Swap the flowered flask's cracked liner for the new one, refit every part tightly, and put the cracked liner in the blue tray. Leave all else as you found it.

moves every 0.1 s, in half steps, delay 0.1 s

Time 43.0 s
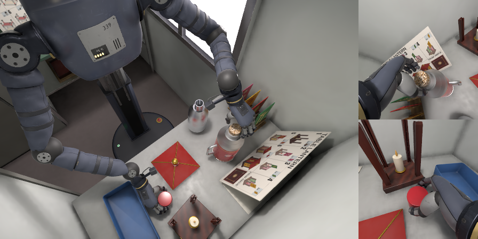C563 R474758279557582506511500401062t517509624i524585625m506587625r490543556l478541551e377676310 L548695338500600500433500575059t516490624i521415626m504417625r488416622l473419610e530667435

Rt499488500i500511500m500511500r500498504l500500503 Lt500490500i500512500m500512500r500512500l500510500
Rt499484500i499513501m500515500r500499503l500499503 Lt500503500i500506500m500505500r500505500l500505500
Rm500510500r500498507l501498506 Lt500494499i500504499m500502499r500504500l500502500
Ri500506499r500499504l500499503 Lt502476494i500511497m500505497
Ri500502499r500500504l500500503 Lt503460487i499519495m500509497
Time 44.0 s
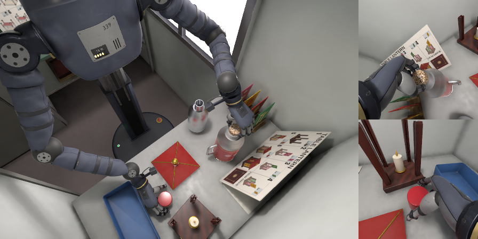C563 R474758279557582506511500401096t515491624i524602625m506602625r490541565l478540558e377676310 L548697338499600501433498575039t515480624i521426626m504427626r488433622l472431609e530668434

L505492495511502511500
Rl501499501 L502494496507502507500t504460485i499525493
Lt504461486m501515495
hold
Lt503463487i499524493
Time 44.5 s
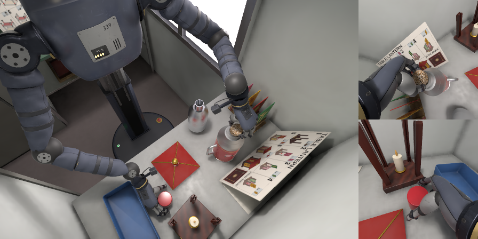C563 R474758279557582506511500401096t515491624i524602625m506602625r490540566l479539560e377676310 L548695337492599509435488575039t515480624i521426626m504427626r488434622l472432609e532666429

L500496502
L500476500t503464488i499523494
L498452498
L497438494500502500500
L492442483500506500500
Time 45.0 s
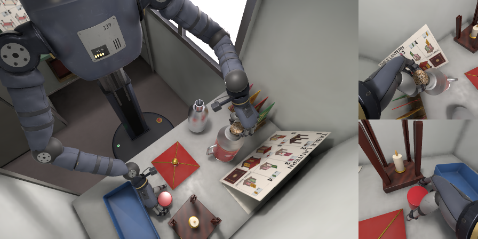C563 R474758279557582506511500401096t515491624i524602625m506602625r490540566l479539560e377676310 L548690337492599509435488575039t515480624i521426626m504427626r488434622l472432609e534665428

L476466451498512500500
L462496421498516500500
L456522406498520498500
L456540406496522498500
L459554414496522499500
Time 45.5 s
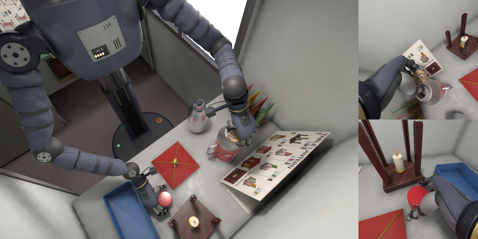C563 R474758279557582506511500401096t515491624i524602625m506602625r490540566l479539560e377676310 L541684322493599509444489582039t515480624i521426626m504427626r488434622l472432609e533664413

L461564423496522499500
L465576429496520498500
L468586435496520498500
L471592444496522499500
L476598451494522499500
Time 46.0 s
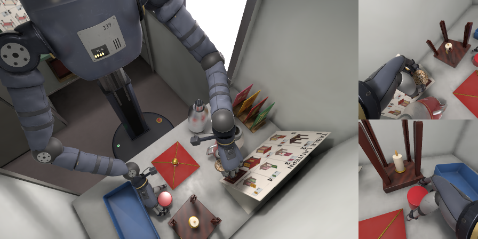C563 R474758279557582506511500401096t515491624i524602625m506602625r490540566l479539560e377676310 L531700303496600508460491591039t515480624i521426626m504427626r488434622l472432609e524668399

L481602459494520497500
L484606470496520498500
L487610476496522499500
L490612483496522499500
L493608489496520499500
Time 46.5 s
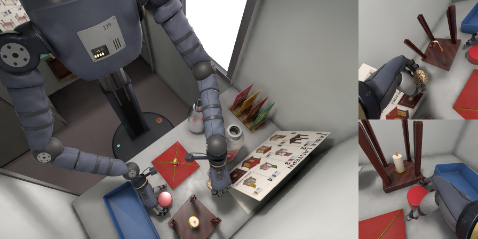C563 R474758279557582506511500401096t515491624i524602625m506602625r490540566l479539560e377676310 L525730290498600506481494598039t515480624i521426626m504427626r488434622l472432609e516671390

L497602494496518499500
L500582498496514499500
L500562502496508498500
L502542502
L502528502
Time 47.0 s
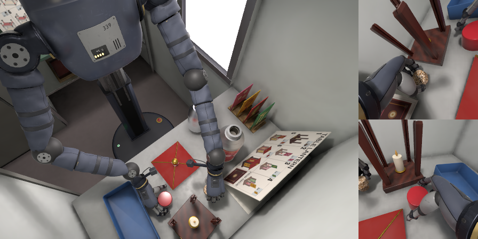C563 R474758279557582506511500401096t515491624i524602625m506602625r490540566l479539560e377676310 L524753288499600504496496600039t515480624i521426626m504427626r488434622l472432609e507670379

L500514500
hold
hold
hold
hold
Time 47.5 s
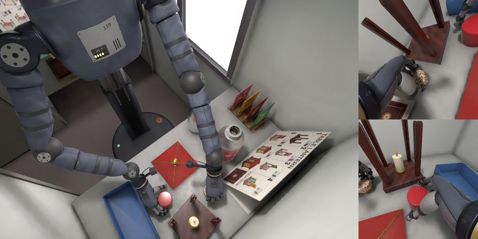C563 R474758279557582506511500401096t515491624i524602625m506602625r490540566l479539560e377676310 L524758288500600503496497600039t515480624i521426626m504427626r488434622l472432609e504668376

R500474500t500505500i500495500m500495500 L502500502500498500500t502472493i499518496m500511497
R502448502t500513500i500487500m500488500 L502500502500496500500t500490498i500506499m500504499
R507438507500496498500i500488500m500488500e480474469 L500502502500496500500t500501500i500499500m500499500r500499500l500499500
R520440521502490496500t499511500i500488500m501488500 L498496500500496500500t500502500i500498500m500498500r500497500l500497500
R539452541505484493500t499502500i500499500m501499500 L500474500t500502500i500497500m500497500r500496500l500496500
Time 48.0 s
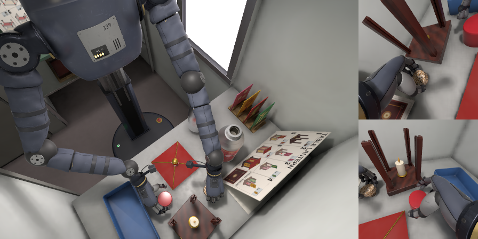C563 R475751279557582506511500401077t516501625i523592625m506593625r490540566l479539560e374673306 L524758288500600503494497600040t515482624i521425626m504426626r488434622l472432609e505669376

R557464560505480491500t500513500i500493500m500494500r500500499l500500499 L502448500500498502500t500503500i500496500m500496500r500495500l500495500
R567472573504476488500t500503500i500497500m500496500r499500500e530504504 L504422502499496508500t500511500i500489500m500489500r500484500l500483500e546504550
R569478575504476488500t500504500i500495500m500495500e538506505 L505406505496496516500t500517500i500482500m500482500r500482501l499479499
R569482573505476489500t500508500i500495500m500496500e543508510 L507398509495496520500t500522500i500481500m500477500r500475500l500477495
R569486573505476489500t501522497i499489499m500490498r500501498l500501498e545510512 L509398511495494522500t500519498i500482498m500480499r500478499l501484494
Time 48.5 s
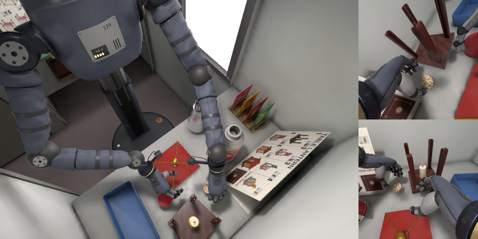C563 R490739296562576521530501405057t515511625i523583625m506583625r490540566l479539559e379672305 L525742289495600502491498600066t515493624i521412626m504413626r488417622l471413609e514671387

R569488573504478488500t500504500i500498500m500497500r501500500l501500500e548510516 L510398515495494522500l501490495
R569490575504478488500t500491500i501504500m500502500l500500501e552510519 L515398522495494522500r500491499l500494497
R567492573505478489500m500505501e554508523 L521398529495494522500t500501500r500496500
R564496569505478491500i500503500l500500501e553508525 L524402533495494522500
R549502555503482492500t500498500e545508526 L527408540495494522500
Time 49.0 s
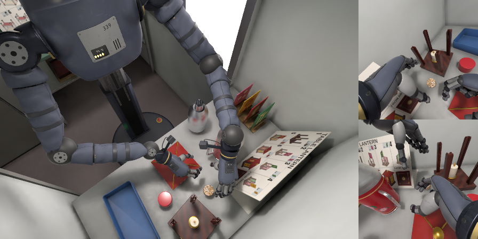C563 R510736317563568537550501413051t515515624i524580625m506580625r491540566l478539559e393675309 L527714294476597496485500599096t515512623i521394624m504393625r487393621l472397603e525668398

R534508537501488494500e531508522 L530414548495494522500
R516506518501494496500 L535420557495494522500
R505500507 L540430564495496522500
L545442572495494522500
L550456581495494522500
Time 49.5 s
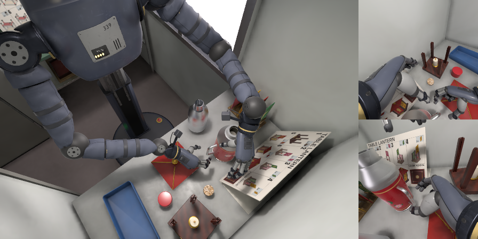C563 R518737326562564545559500419054t515512624i523581625m506581625r491540566l479539560e400677314 L536691308458590490480501598096t515512623i521394624m504393625r487393622l472396603e534664412

L553478587495494522500
L555496588495494520500
L552522585495496520500
L546544579495496522500
L538566563497494522500
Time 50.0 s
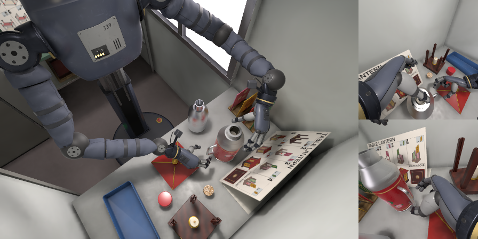C563 R518736326562564545559500419054t515512624i523581625m506581625r491540566l479539560e400677314 L550687330443580483474502597096t515512623i521394624m504393625r487393622l472396603e536662431

L529578544498494518500
L515572524496496514500
L507556511497496510500
L500530502499498506500
R498500500
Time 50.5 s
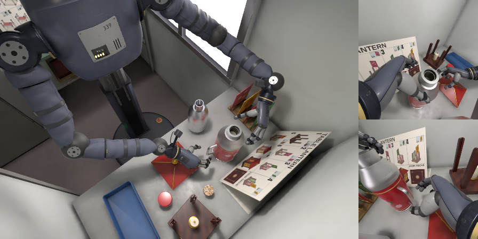C563 R518736326562564545559500419054t515512624i523581625m506581625r491540566l479539560e400677314 L556704341432570478469501595096t515512623i521394624m504393625r487393622l472396603e531667435

L500500500
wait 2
Lt500503499i500496499m500499500
Lt499511495i500488494m500492496r500495498l500497498
Lt499518489i499484490m500488492r500491495l499491494
Lt503519486i500481485m500481486r500482488l499487490
